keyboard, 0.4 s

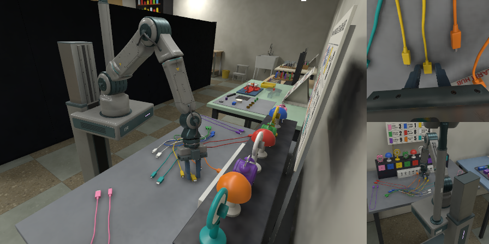R 63 511 597, 10 94 -33, 94 1 33, 31. Camera 526, 2 42 91, 100 -4 0

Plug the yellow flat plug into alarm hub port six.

> x31
